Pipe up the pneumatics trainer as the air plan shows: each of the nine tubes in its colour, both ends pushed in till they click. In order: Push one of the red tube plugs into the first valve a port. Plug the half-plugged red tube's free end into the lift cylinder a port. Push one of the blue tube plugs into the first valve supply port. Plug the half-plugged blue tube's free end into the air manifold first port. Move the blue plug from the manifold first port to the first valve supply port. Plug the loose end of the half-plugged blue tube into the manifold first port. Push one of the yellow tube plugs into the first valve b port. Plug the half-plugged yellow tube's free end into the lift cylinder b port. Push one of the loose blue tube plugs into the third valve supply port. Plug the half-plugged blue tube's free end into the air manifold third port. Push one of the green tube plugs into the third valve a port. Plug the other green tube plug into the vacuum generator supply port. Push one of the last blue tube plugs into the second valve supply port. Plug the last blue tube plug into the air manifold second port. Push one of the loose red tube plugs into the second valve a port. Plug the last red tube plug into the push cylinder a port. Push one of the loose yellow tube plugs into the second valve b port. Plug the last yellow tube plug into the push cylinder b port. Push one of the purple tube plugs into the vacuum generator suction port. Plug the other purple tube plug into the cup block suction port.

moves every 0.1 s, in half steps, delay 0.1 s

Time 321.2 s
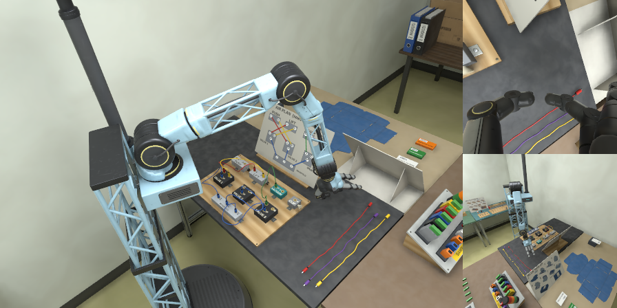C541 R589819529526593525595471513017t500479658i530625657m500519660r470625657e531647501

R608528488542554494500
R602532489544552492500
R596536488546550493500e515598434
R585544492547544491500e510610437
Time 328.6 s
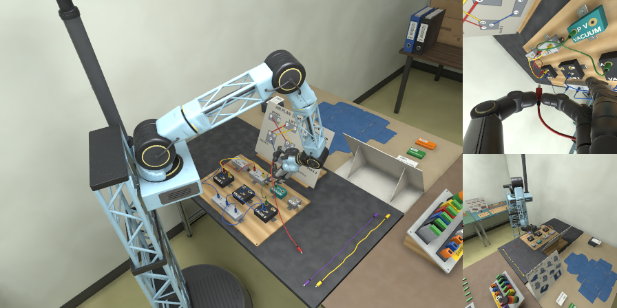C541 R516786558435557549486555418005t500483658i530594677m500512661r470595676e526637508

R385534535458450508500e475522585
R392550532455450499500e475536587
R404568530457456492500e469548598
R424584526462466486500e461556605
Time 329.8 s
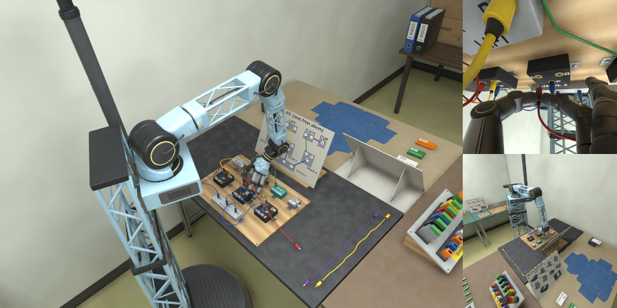C541 R480826567432570478532501405005t500483658i530594677m500512661r470594676e510667553

R500502500t500508496m500488493r500498501
Rt500507497m500489494r500500501
hold
Ri500501500
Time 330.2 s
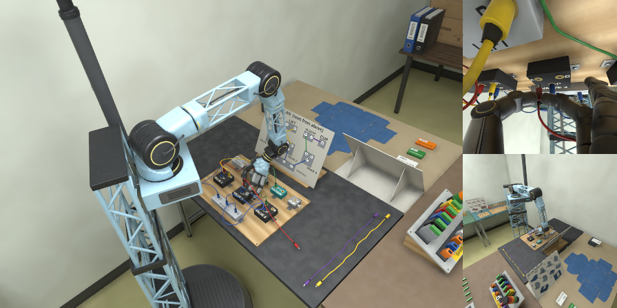C541 R480826567432570478532501405005t500484658i530593677m500512661r470594677e510667553

hold
R500500500
R500502502498500498500
R498506502499500496500
R497506504499500494500
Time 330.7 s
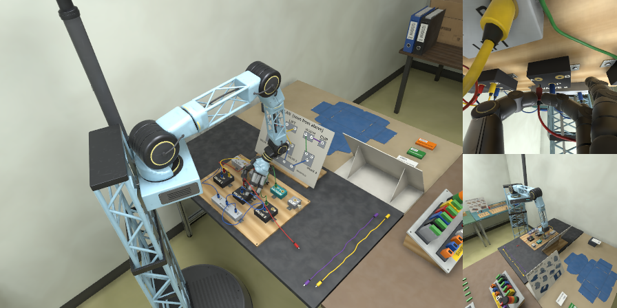C541 R480826567433571478532501405005t500484658i530594677m500512661r470594677e510667553

R498508502
R500508502
R500510500
R500510500
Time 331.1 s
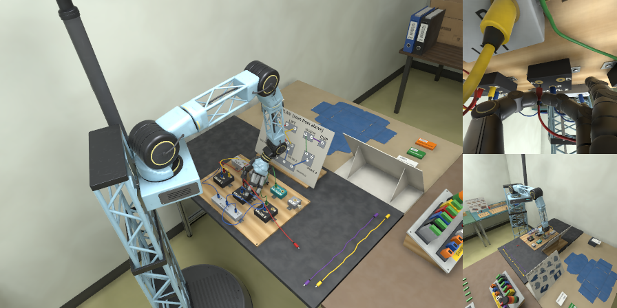C541 R480828568435572478532500405005t500484658i530594677m500512661r470594677e509668554

R498510500
Rt500507496r500500499
R498506498t500509495m500486492
R498506498t500510495m500484491r500501499
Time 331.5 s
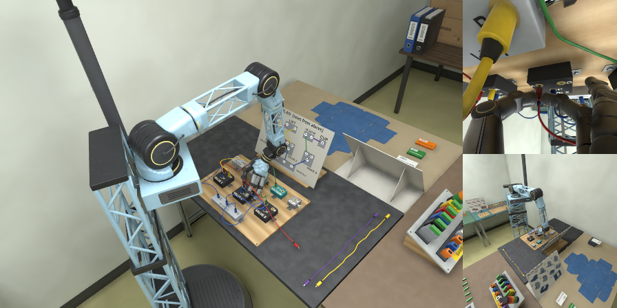C541 R480829568435572478532500405005t500484658i530594677m500512661r470594677e509669555

R498506498t500511493m500482489
R498508500t500512493m500480488
R498508500t500514492m500478486
R500510498
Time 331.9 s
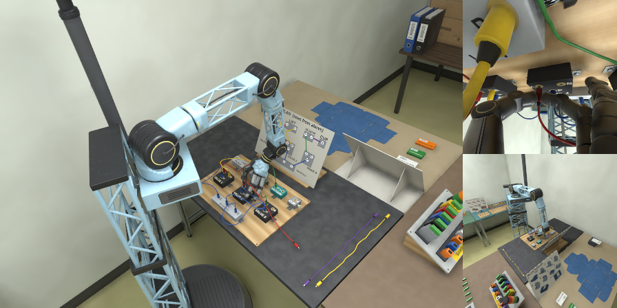C541 R480830568435572478532500405005t500484658i530594677m500512661r470595676e509669555

R500510498
R498510498
hold
hold
